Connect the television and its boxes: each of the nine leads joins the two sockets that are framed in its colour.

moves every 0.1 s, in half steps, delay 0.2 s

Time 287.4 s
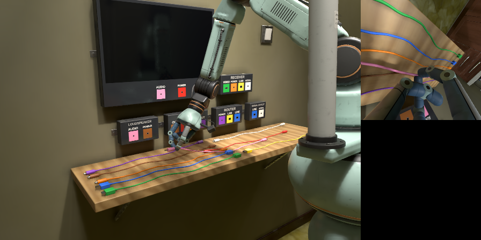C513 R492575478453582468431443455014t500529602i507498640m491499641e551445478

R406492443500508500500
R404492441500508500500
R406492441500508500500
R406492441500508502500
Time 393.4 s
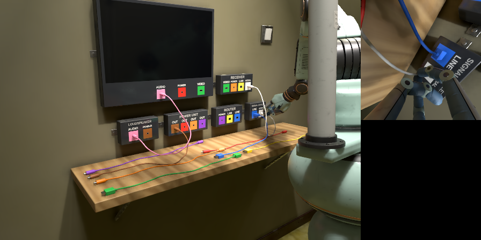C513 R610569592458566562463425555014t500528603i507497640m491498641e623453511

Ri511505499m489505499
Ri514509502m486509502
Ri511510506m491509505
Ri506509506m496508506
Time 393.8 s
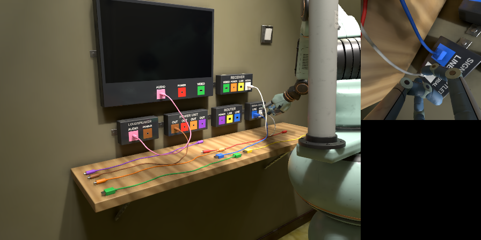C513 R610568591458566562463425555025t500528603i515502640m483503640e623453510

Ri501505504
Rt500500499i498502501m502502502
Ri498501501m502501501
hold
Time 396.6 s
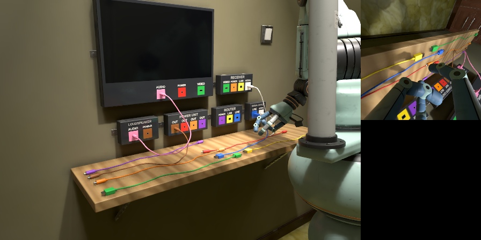C513 R578572511432572490429431489038t500528603i523513647m477513647e614442503

R396514468502464496500
R401522472502466496500
R405532473504468496500
R434540480504476496500
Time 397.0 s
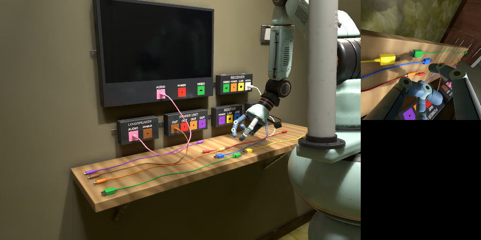C513 R555575503440575474431434469038t500528603i523513647m477513647e593443503

R465540489502488498500
R488524497500496500500
hold
hold
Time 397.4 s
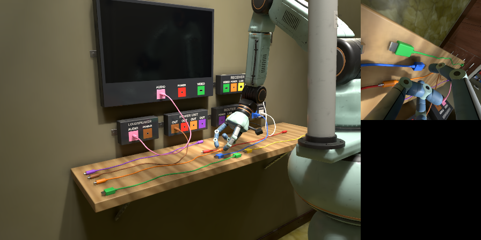C513 R540583499448578464436437456038t500528603i523513647m477513647e579450503

hold
R500502500
R502506500
R502508500500498500500
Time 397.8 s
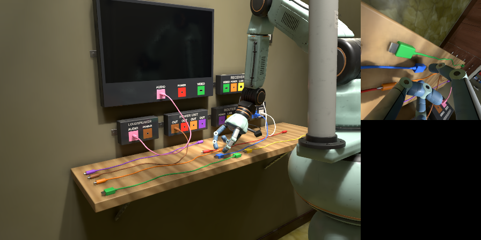C513 R540584499448578464436437456038t500528603i523513647m477513647e578451504

R500508502500496500500
R500510502
R502512500
R502512500
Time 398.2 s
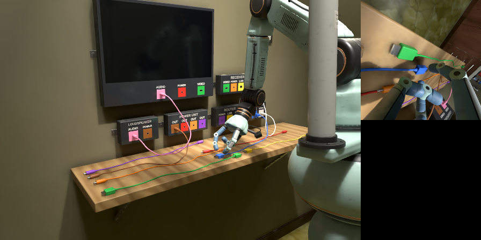C513 R540585499449578463437437455038t500528603i523513647m477513647e578452505

R500510500
R498510500
R500510500
R500510500
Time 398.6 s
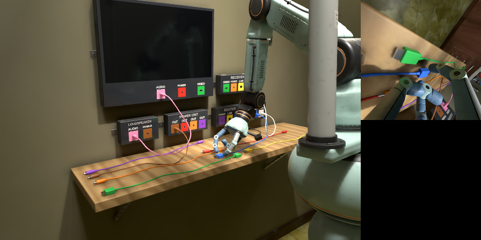C513 R541588499449578463437437455038t500528603i523513647m477513647e578454506

R500510500
R500510500
R500510500
R500500500
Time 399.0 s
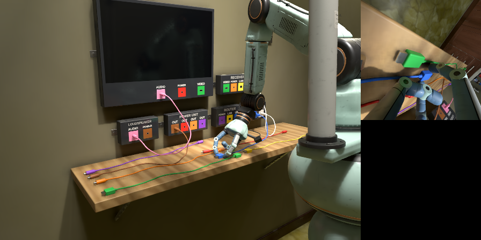C513 R541590499449578463437437455038t500528603i523513647m477513647e577456507

Ri500497500m500497501
Rm501496500
hold
hold
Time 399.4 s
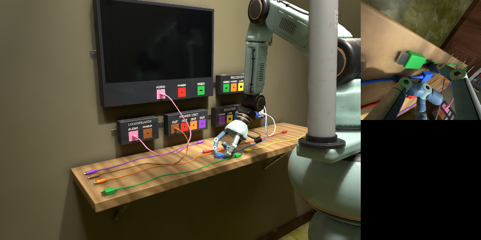C513 R541590499449578463437437455039t500528603i523514647m477514647e577456507

hold
R500498500i499499499m500497499
hold
R500498500i499500500m500498499
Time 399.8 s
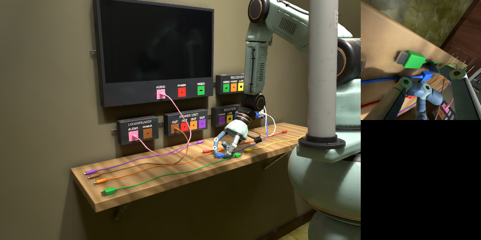C513 R541590499449577463437437455038t500528603i523513647m477513647e577456507

Ri500501501m500501500
Rm500502500
hold
hold
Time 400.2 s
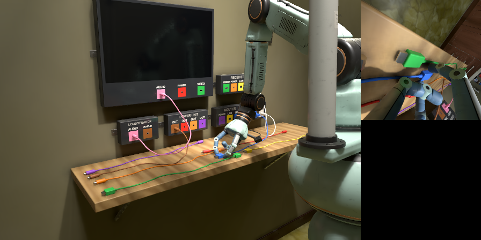C513 R541589499449578463437437455037t500528603i522512646m477511646e577456507

Ri488493500m511495502
Ri484491496m515492497
Ri483490495m516491496
Ri481488490m519488490
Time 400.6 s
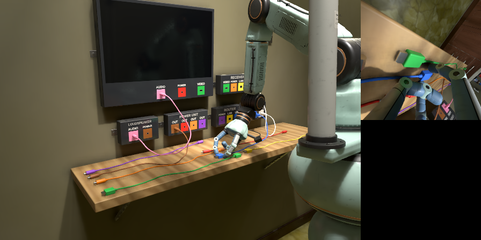C513 R541589499449578463437437455035t500528603i521512647m479512647e577456507

Ri480488488m521488488
Ri479489487m521489487
hold
Rm521492488
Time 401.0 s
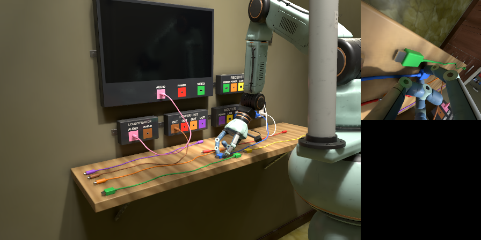C513 R540589499448577463437437455025t500528603i515507647m484507647e577456507

Ri479492488
hold
hold
R504480504500506498500
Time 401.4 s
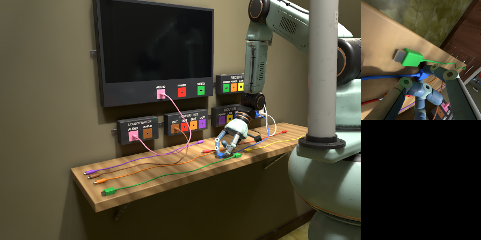C513 R540589499448577463437436455024t500528603i515505646m484506646e577456507

R507456507500514498500
R511450513502522500500
R516458517500532500500
R516470522500536502500
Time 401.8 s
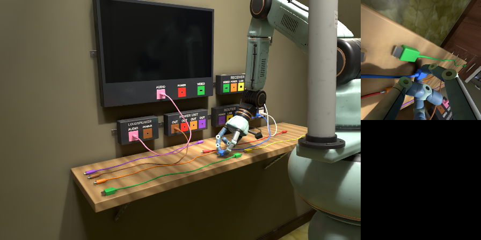C513 R541584500447578466435437458023t500528603i514501645m484502645e579451504

R515480525500536502500
R513486527498536500500
R511488531500536500500
R510488535500538500500
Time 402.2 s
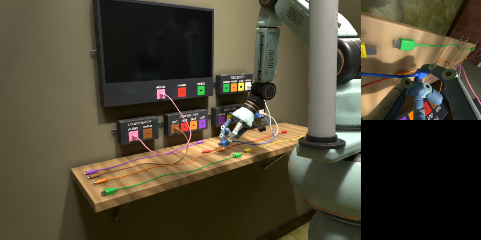C513 R544577505440577481427436476023t500528603i514501645m484502645e585444501

R508490539500536502500
R507490546500536502500
R505490552500536500500
R504488558500538500500
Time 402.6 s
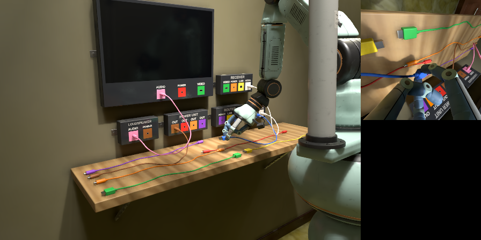C513 R546575513436577498423436497023t500528603i514501645m484502645e588441500

R504488562502538502500
R505488566502536502500
R509488569500536502500
R515488569500536502500
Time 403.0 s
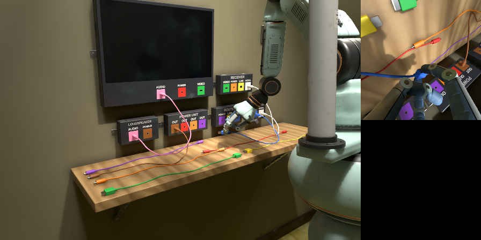C513 R547572526437576516426435519023t500528603i514501645m484502645e589440499

R523488570502538500500
R536490563502538500500
R550492555502536500500
R567496544502536502500
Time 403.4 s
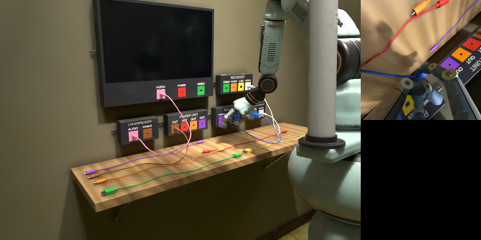C513 R551569542443576533435434538023t500528603i514501645m484502645e590439498

R582498538502538502500
R587500542502536500500
R579500548502532500500
R543502550500522500500
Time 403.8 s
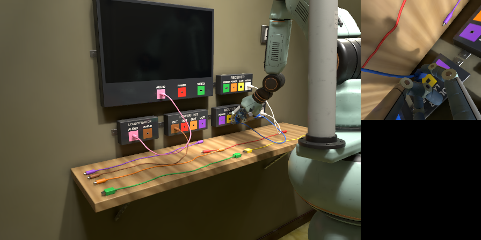C513 R566568552454574548449433554023t500528603i514501645m484502645e595438499

R505502546500510500500
R491500529
hold
hold
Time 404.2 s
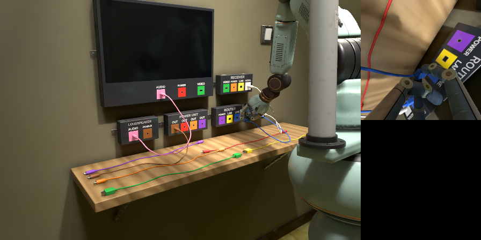C513 R576569563462574555459433562023t500528603i514501645m484502645e599440501

hold
R496498502500504500500
R495496507500508500500
R493496507502510502500
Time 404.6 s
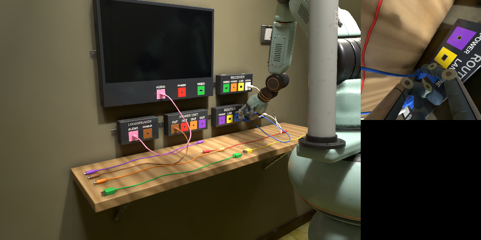C513 R575568564462574555459433561023t500528603i514501645m484502645e599440501

R495496507502508502500
R496496504500504502500
R498498500
hold
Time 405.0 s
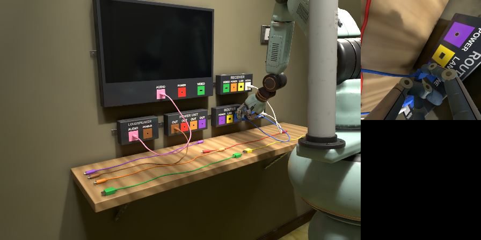C513 R574568566465573558463432563023t500528603i514501645m484502645e597440501

hold
R500500502500502502500
R498500502498504502500
R496500504
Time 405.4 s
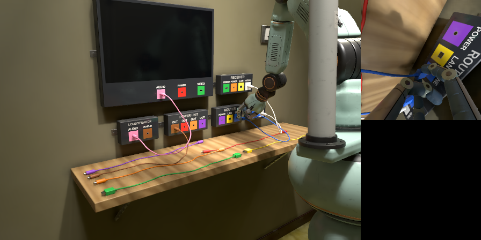C513 R574567566465573558464432564023t500528603i514501645m484502645e597440501

R495500507
R495500507
R495500507
R495500507
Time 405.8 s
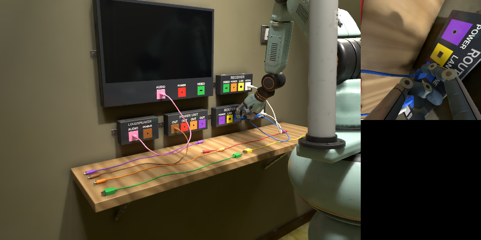C513 R573567567465573558466432565023t500528603i514500645m484502645e596440501

R495500507
R495500509
R495502509
hold
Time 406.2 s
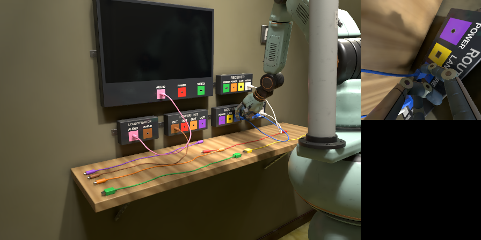C513 R572567568465573559466432565023t500528603i514499644m484500645e596440501

hold
hold
R497500506
R495500509
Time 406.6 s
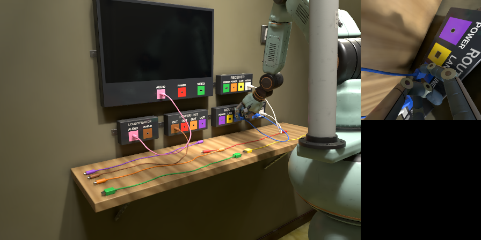C513 R572567569465573558466432565023t500528603i514498644m484499644e595441501

R493500511
R495502509
hold
R497502506
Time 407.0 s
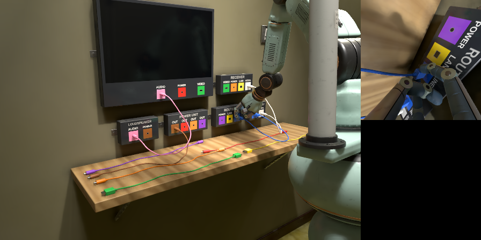C513 R571567569465573558466432565023t500528603i514497644m484498644e595441501

hold
R497500506
hold
Rt500500499i492501496m509501496
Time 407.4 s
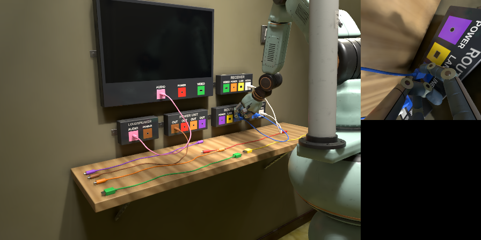C513 R571567569465573558466432565023t500528603i514497644m484498644e595441501

Ri510506498m490506498
hold
Ri509507498m491507498
Rt500500501i507508502m495507502
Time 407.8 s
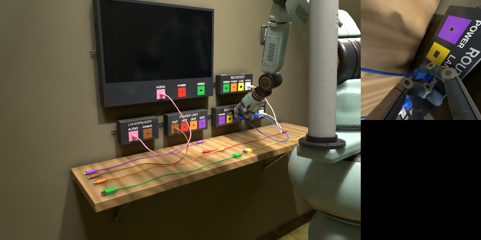C513 R571567570465573558466432565025t500528602i515497642m483498643e595441501

Ri500506504m502505504
Ri496505505m505504505
Ri494503503m506502503
Rm505502501
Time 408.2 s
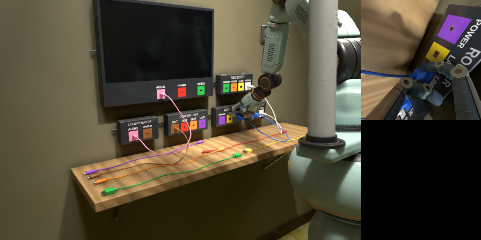C513 R571567570465573558466432565038t500528602i525507643m475507643e595441502

Ri494503502
Ri494504502
Ri494505502m501500500
Ri497506501
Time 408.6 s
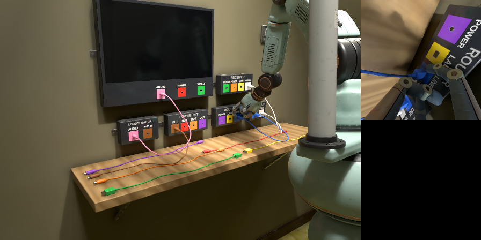C513 R571567570465573558466432565031t500528603i519509646m481510646e595441502

Ri500507500
Ri504507499
R507502491500496500500i507507498
R518504478500492498500i509507498
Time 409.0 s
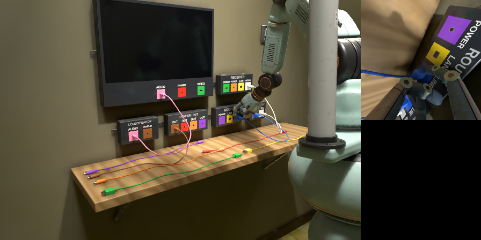C513 R571567570465573558466432565029t500528603i515510647m481510646e595441502

R525506469500490496500i506501499
R523506470500490496500i500496501
R516504478500494498500i496495501
R507502491500498498500i496496501
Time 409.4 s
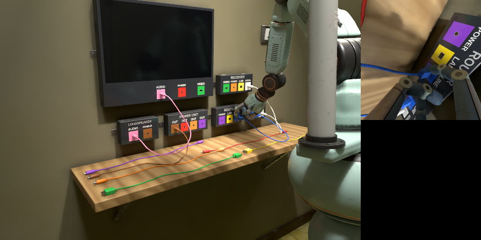C513 R574568566463574557461433563035t500528603i522516645m481510646e598440501

hold
hold
Ri495497500m505497500
Ri490494500m510495500
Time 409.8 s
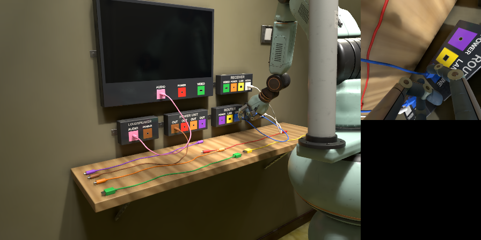C513 R576569563463574556459433562032t500528603i519511646m481510646e599440501

hold
Ri493496500
hold
hold
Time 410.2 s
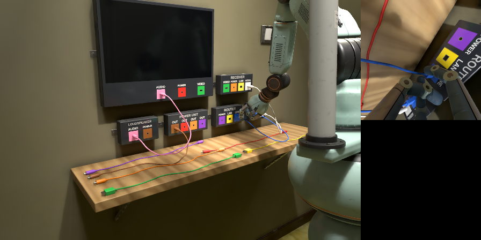C513 R576569563463574556459433562021t500528603i512507647m489507647e599440501

hold
hold
Rt500500499
hold
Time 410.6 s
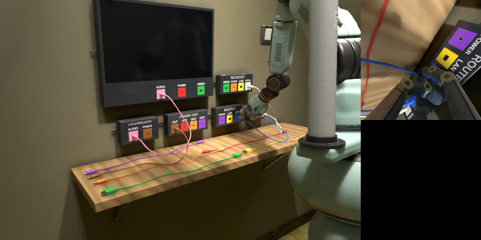C513 R576569563463574556459433562017t500528603i509505647m491505647e599440501

hold
hold
R495500509t500500501
R488500517
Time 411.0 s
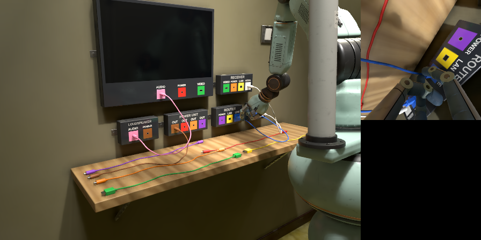C513 R576569563463574556459433562017t500528602i509505647m491505647e599440501

R484500520
R484498522i498503500m501502501
R482498526t500500499i498509501m502507502
R481500530i498516503m503515504
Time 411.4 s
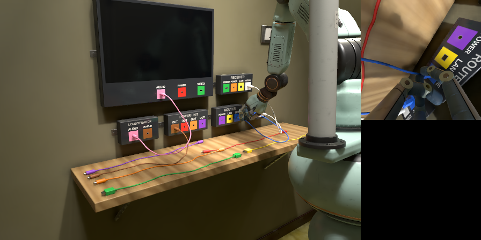C513 R575569565463575555459434562015t500528603i509500646m491501645e598441501

R482500526i499522505m502521505
R486500521i503524507m498524507
R491502513i505525507m494526507
R500504500
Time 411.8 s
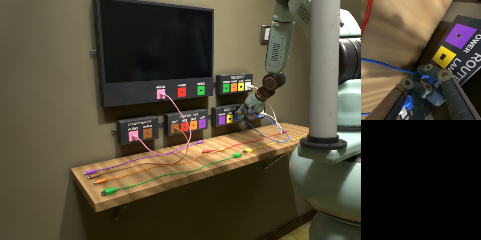C513 R574568567464575555458434563016t500528602i509495644m491495644e597441502

R505504493
R507502491
R504500496i498496498m503496497
Ri497488495m505489494
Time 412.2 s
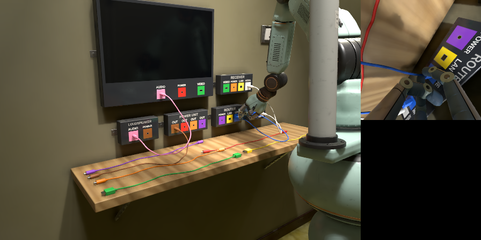C513 R575569565463575555458434562020t500528602i509508648m490508648e598440501

Ri495482493m506483492
Ri498494498m502494498
Ri499502501m501501501
Ri500505502m500504502
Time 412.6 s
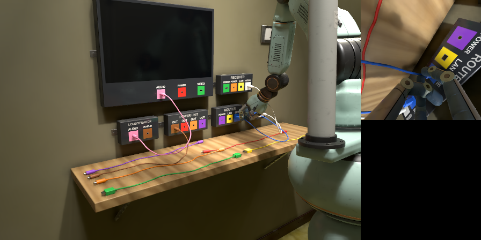C513 R575568565463574556459433562015t500528602i509502645m491503645e598440501

Rt500500501
R500500500i508508500m491507500
Ri510508499m490507499
Ri511508500m489508500
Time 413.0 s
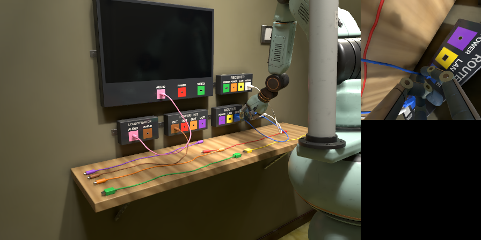C513 R576569564463574556459433562016t500528602i509503647m491504646e599440501

Ri509506501m491506501
hold
Rt500500499
hold
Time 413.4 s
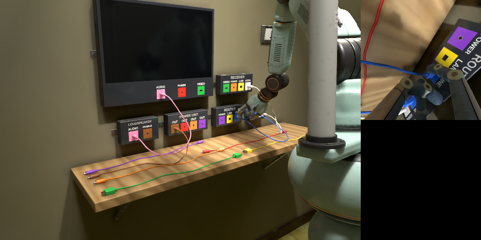C513 R576569564463574556459433562033t500528603i520511646m480512646e599440501

Ri501500500
hold
hold
hold
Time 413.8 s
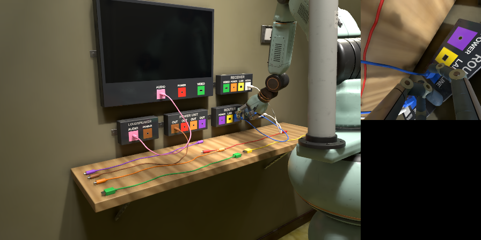C513 R576569564463574556459433562038t500528602i523513647m477513647e599440501

R510484481
R513464465498496500500
R485448471496488498500
R454446484496480496500
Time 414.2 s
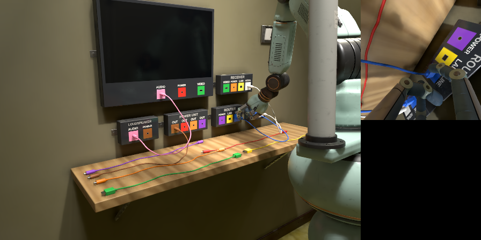C513 R576567562463575555459433562038t500528602i523513647m477513647e599439500

R444470483496470496500
R451502477498464496500
R465522467500464500500
R474530458500464502500
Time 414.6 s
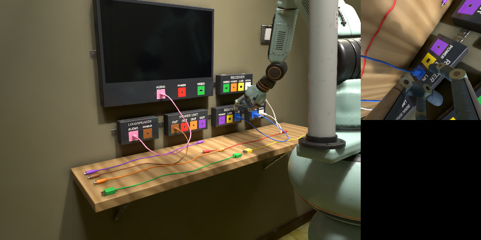C513 R569558557457577547448436557038t500528602i523513647m477513647e598431492

R481534454500462502500
R485534453500462502500
R489534453500464502500
R493534452500462502500
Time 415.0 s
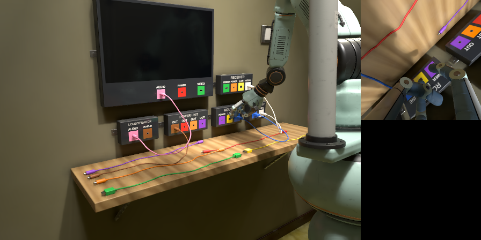C513 R562564548446577534434436540038t500528602i523513647m477513647e597435496

R497532452500462502500
R501530454498464500500
R503528453498462500500
R504522457500462502500
